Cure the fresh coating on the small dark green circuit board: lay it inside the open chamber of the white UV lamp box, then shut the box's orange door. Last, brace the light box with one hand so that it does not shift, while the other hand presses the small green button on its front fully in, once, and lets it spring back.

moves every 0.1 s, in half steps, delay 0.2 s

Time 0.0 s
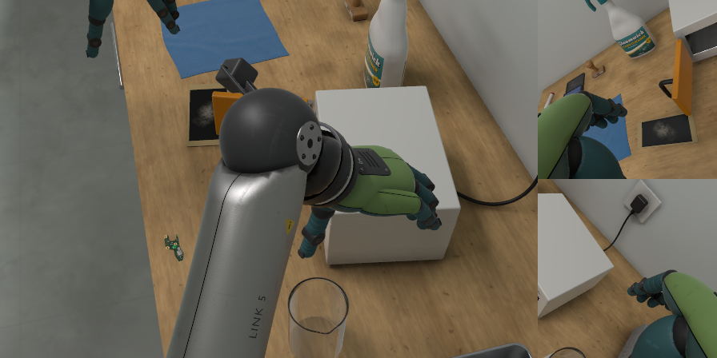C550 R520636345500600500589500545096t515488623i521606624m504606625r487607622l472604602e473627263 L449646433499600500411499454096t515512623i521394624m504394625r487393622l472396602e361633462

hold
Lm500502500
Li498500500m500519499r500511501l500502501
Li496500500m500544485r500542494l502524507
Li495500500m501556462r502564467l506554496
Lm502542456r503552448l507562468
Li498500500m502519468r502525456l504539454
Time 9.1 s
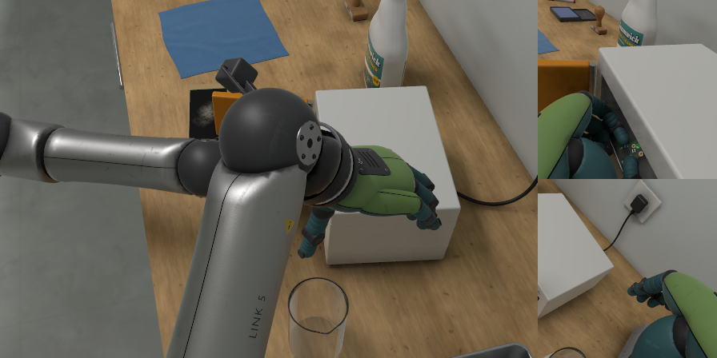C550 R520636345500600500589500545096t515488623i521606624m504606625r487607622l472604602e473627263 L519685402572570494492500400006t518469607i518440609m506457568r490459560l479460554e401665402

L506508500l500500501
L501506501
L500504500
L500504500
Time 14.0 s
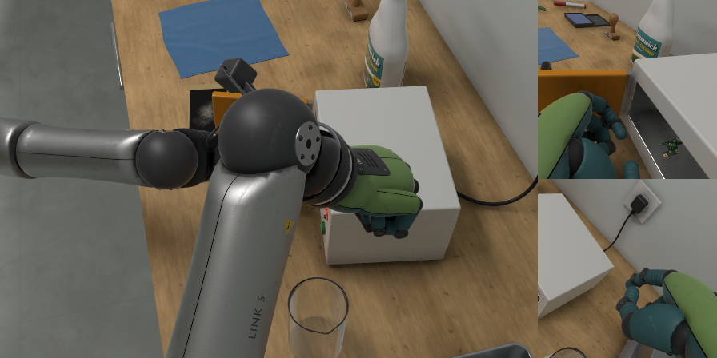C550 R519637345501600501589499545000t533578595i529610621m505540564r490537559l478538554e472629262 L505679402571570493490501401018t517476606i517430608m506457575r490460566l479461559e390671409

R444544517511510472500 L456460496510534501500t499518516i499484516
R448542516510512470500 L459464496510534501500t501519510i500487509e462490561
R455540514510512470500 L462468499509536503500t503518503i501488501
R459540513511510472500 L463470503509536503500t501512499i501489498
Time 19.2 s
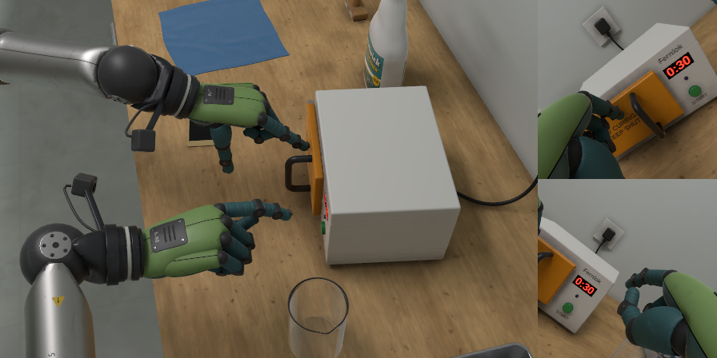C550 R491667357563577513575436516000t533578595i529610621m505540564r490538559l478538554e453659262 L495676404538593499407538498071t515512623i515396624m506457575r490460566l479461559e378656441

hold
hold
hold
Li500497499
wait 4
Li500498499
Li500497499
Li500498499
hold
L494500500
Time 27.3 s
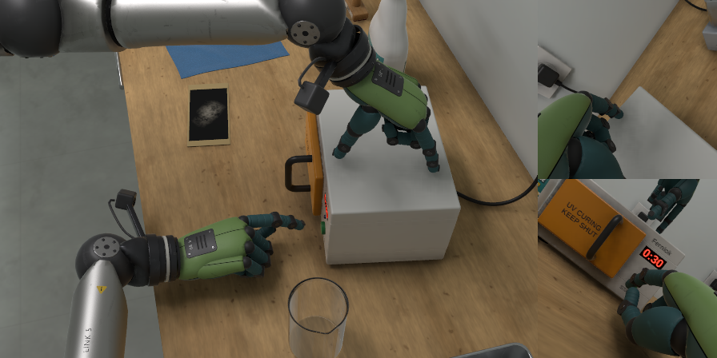C550 R497694372563577513575436516000t533578595i529610621m505540564r490538559l478538554e448666276 L534658386500600500402500522072t515512623i515394623m506457575r490460566l479461559e428620409

R511498497 L499516501
R510500501 L499512501
R513500501
R513500501
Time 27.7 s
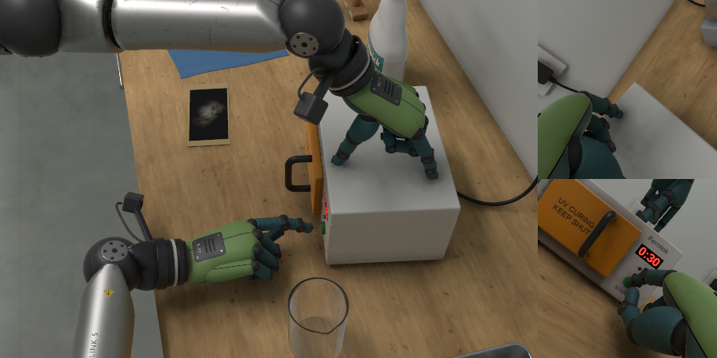C550 R500694371563577513575436516000t533578595i529610621m505540564r490538559l478538554e449665274 L534661386500600500402500522073t514513623i515394623m506457575r490460566l479461559e428619410

R511500500 L499512501i501501501
R510502501 Lt501499501
R510502501
R510500501i499499501
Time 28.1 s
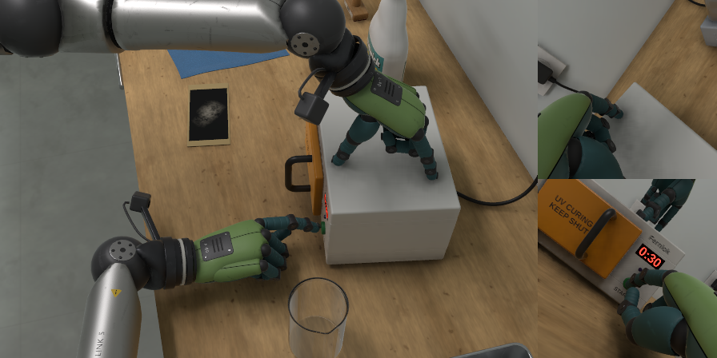C550 R502694371563576513575436516000t533578595i529610621m505540564r490538559l478538554e450665275 L533661386500600500402500522072t514513623i515394623m506457575r490460566l479461559e428619409

Li500501500
R506502500
Ri500503499
R496504499 Li501502500
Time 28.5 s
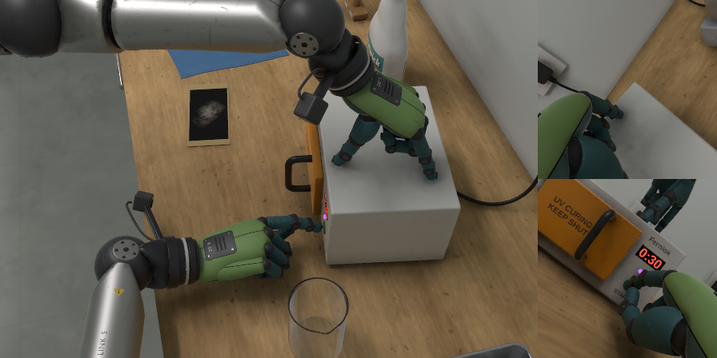C550 R503693371564576514574435516000t533578595i529607622m505540564r490538559l478538554e450665275 L534661386500600500402500522072t515512623i515394623m506457575r490460566l479461559e428619409

R486504497i500504499 Lt502499501
R480502497 Li501503501
R482500499 Li501505502
R489500500i500499500 Li501507503
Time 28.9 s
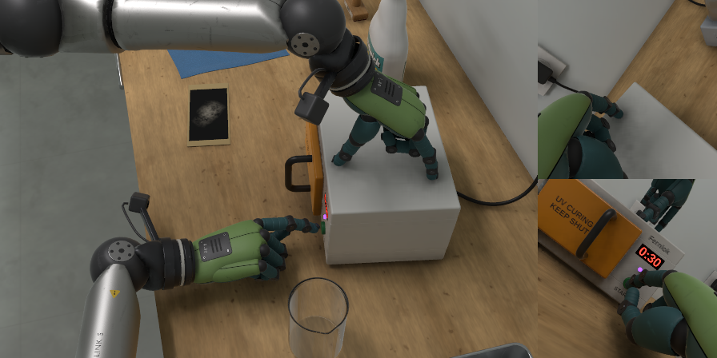C550 R500694371563576513575435516000t533578595i529611621m505540564r490538559l478538554e449665274 L534661386500600500402500522072t515513623i515394623m506457575r490460566l479461559e428619409

Lt502498500i501509503
Li501510503
Li500511502
Li500511503
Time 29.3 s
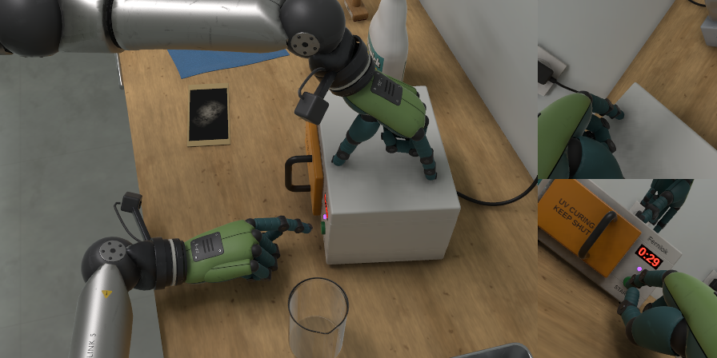C550 R499693371563576513575436516000t533578595i529610621m505540564r490538559l478538554e448666274 L534661386500600500402500522072t515513622i516396624m506457575r490460566l479461559e428619410

Lt502498501i500511503
Li500511502
Lt502498501i501510502
hold
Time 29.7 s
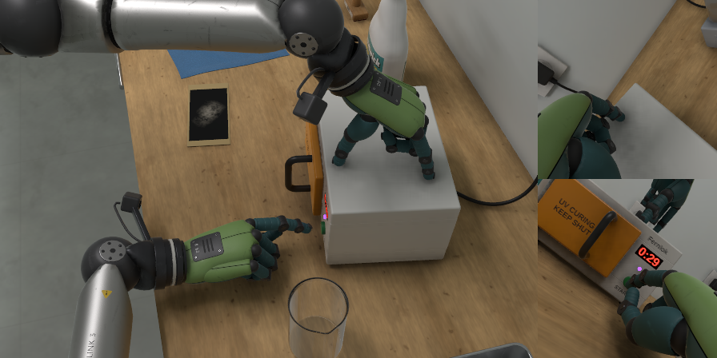C550 R499693371563577513575436516000t533578595i529610621m505540564r490538559l478538554e448666274 L534661386501600500402501522070t515513622i515399625m506457575r490460566l479461559e428620410

Lt501497501i501509502
hold
Lt501496501
hold
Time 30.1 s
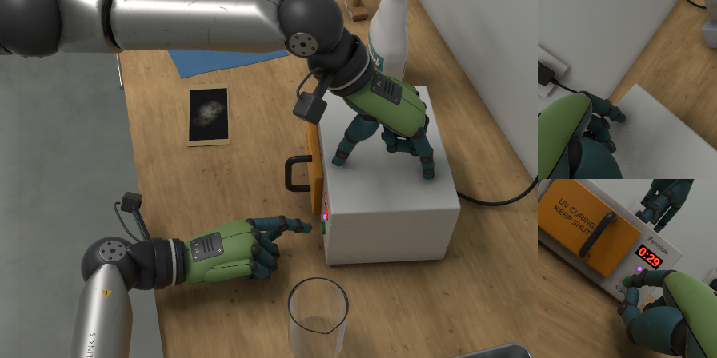C550 R499693371563576513575436516000t533578595i529610621m505540564r490538559l478538554e448666274 L534661386501600500402501522070t516513623i515400625m506457575r490460566l479461559e428620410

hold
hold
hold
Lt501496501
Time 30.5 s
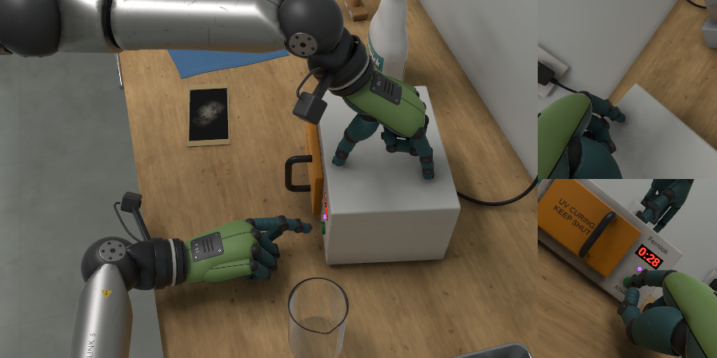C550 R499693371563576513575436516000t533578595i529610621m505540564r490538559l478538554e448666274 L534661386501600500402501522069t516513622i515400625m506457575r490460566l479461559e428620410

hold
R500498500 L499512501t501495501
R499488499 L499504501
R497472500e511490497 L496494501t500495501
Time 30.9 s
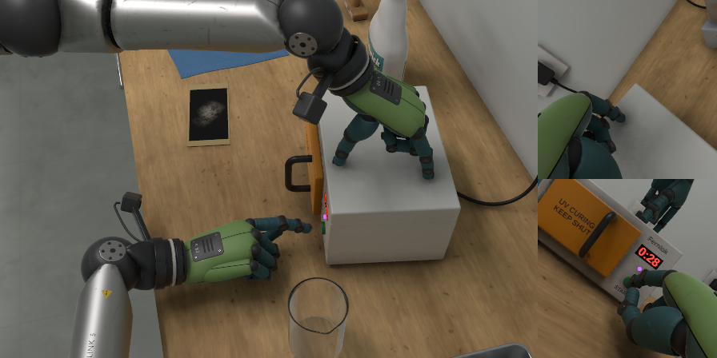C550 R499693371563576513575436516000t533578595i529610621m505540564r490538559l478538554e448666274 L534661386501600500402501522068t516512623i515400625m506457575r490460566l479461559e428620410

R494450500e516486498 L496476504t500498500
R490432496e516486496 L494458509t499502500
R486422489e514486491 L489448520t499504500i499490498
R479424482e513486487 L480450534t499504500i499487497
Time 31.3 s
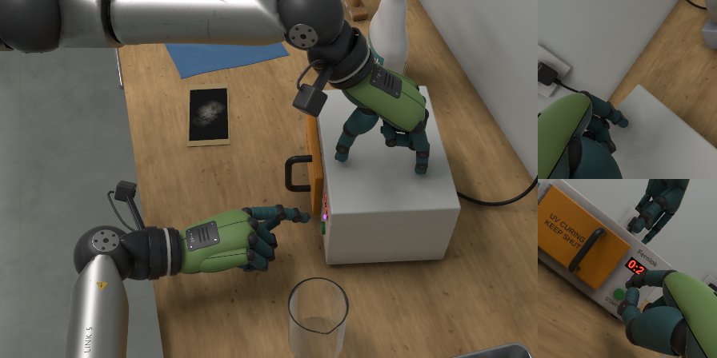C550 R497683370563576513575436516000t533578595i529610621m505540564r490538559l478538554e451663274 L533656387500600500402500522060t516508623i516409627m506457575r490460566l479461559e428617411

R473432473e510488482 L475454543i500488497
R470442468e507490479 L473462544i500494498
R477460475e504494484 L480474534
R486476483e503496489 L489484523
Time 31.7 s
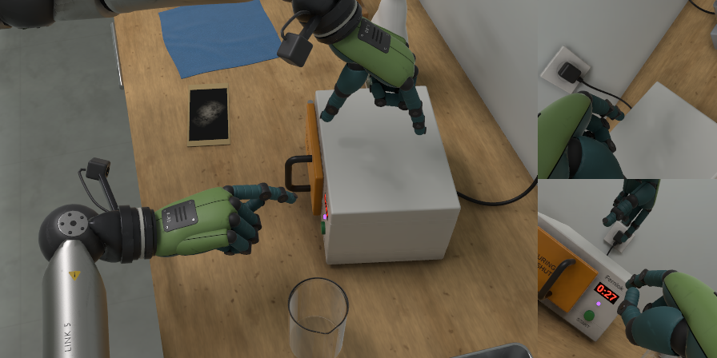C550 R491668365563577514575436516000t533578595i529610621m505540564r490538559l478538554e453661270 L528646395500600500402500522071t515512623i515395624m506457575r490460566l479461559e424615420

R494490492 L494494509
hold
hold
hold
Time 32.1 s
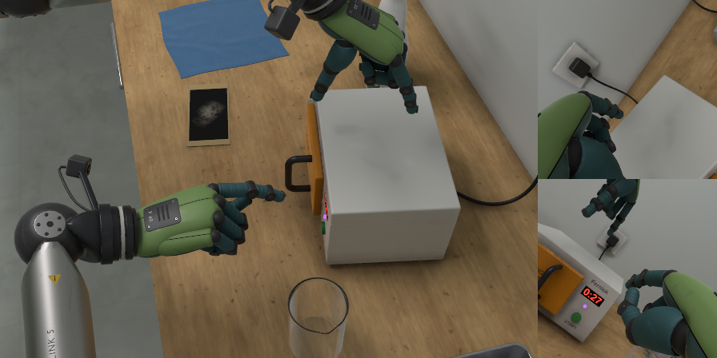C550 R490665362563577513575436516000t533578595i529610621m505540564r490538559l478538554e454660268 L526644398500600500402500522071t515512623i515394623m506457575r490460566l479461559e423615423

L500500500
hold
hold
hold
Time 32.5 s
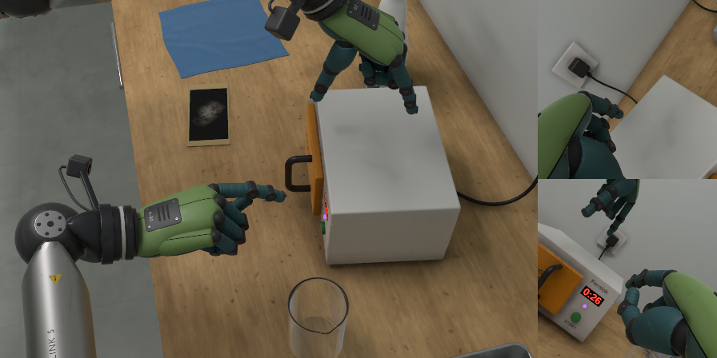C550 R490665362563577513575436516000t533578595i529610621m505540564r490538559l478538554e454660269 L526644398500600500402500522071t515512623i515394623m506457575r490460566l479461559e423615423

hold
hold
hold
hold
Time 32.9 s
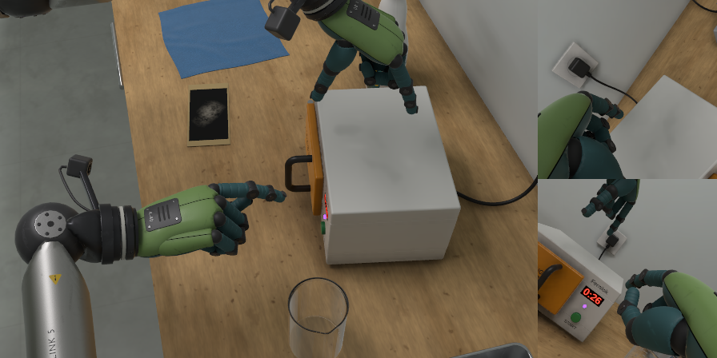C550 R490665362563577513575436516000t533578595i529610621m505540564r490538559l478538554e454660269 L526644398500600500402500522071t515512623i515394623m506457575r490460566l479461559e423615423

hold
hold
hold
hold
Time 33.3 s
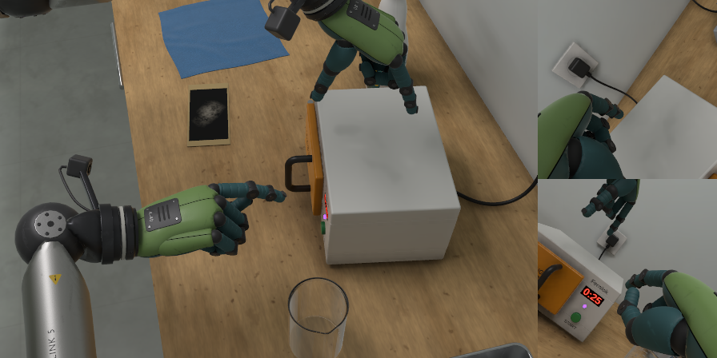C550 R490665362563577513575436516000t533578595i529610621m505540564r490538559l478538554e454660269 L526644398500600500402500522071t515512623i515394623m506457575r490460566l479461559e423615423

hold
hold
hold
hold
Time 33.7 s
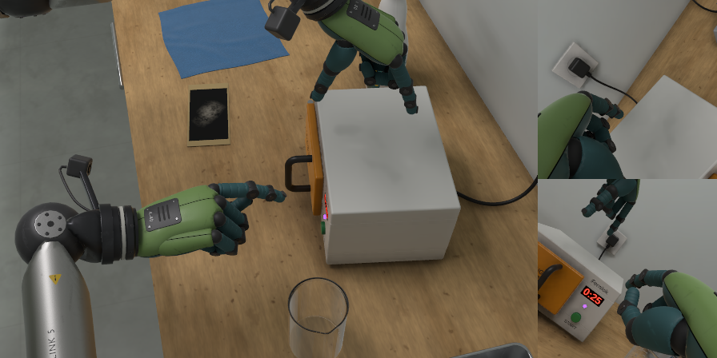C550 R490665362563577513575436516000t533578595i529610621m505540564r490538559l478538554e454660269 L526644398500600500402500522071t515512623i515394623m506457575r490460566l479461559e423615423

hold
hold
hold
hold
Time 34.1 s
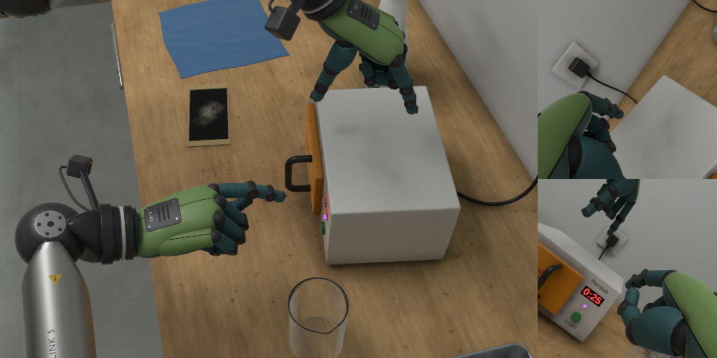C550 R490665362563577513575436516000t533578595i529610621m505540564r490538559l478538554e454660269 L526644398500600500402500522071t515512623i515394623m506457575r490460566l479461559e423615423

hold
hold
hold
hold
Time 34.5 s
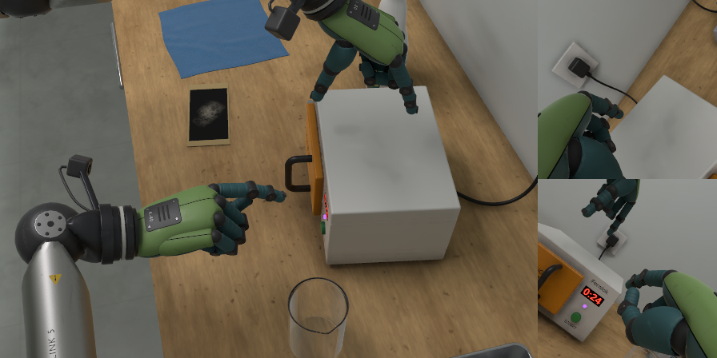C550 R490665362563577513575436516000t533578595i529610621m505540564r490538559l478538554e454660269 L526644398500600500402500522071t515512623i515394623m506457575r490460566l479461559e423615423

hold
hold
hold
hold
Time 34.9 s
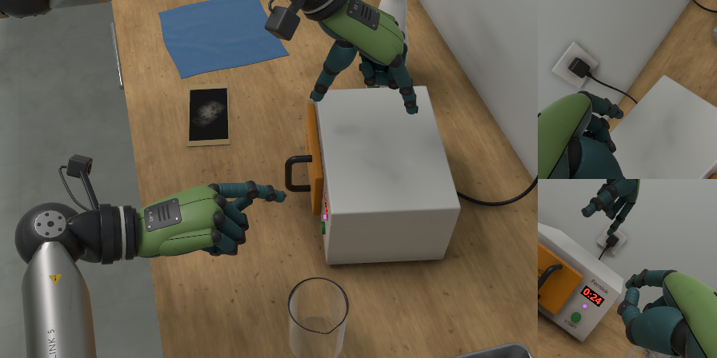C550 R490665362563577513575436516000t533578595i529610621m505540564r490538559l478538554e454660269 L526644398500600500402500522071t515512623i515394623m506457575r490460566l479461559e423615423

hold
hold
hold
hold
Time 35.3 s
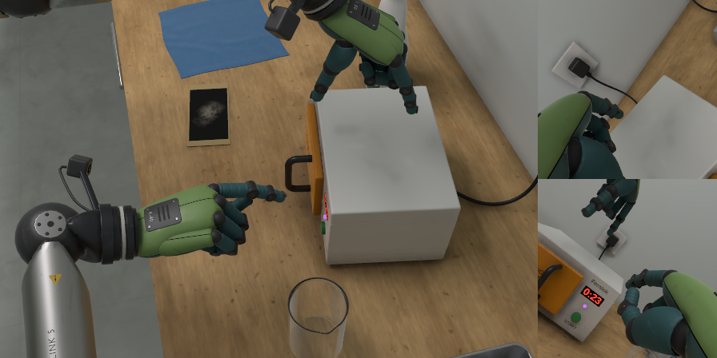C550 R490665362563577513575436516000t533578595i529610621m505540564r490538559l478538554e454660269 L526644398500600500402500522071t515512623i515394623m506457575r490460566l479461559e423615423

hold
hold
hold
hold
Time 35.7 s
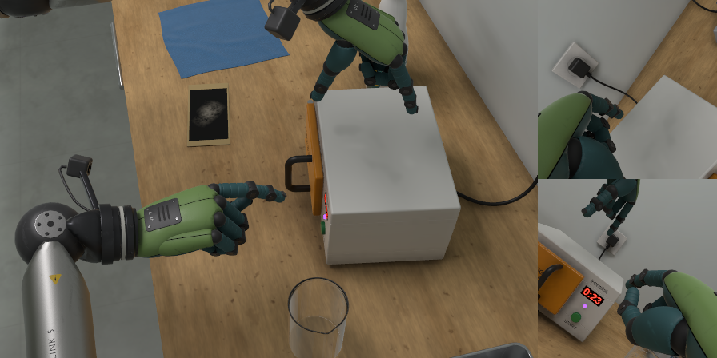C550 R490665362563577513575436516000t533578595i529610621m505540564r490538559l478538554e454660269 L526644398500600500402500522071t515512623i515394623m506457575r490460566l479461559e423615423

done
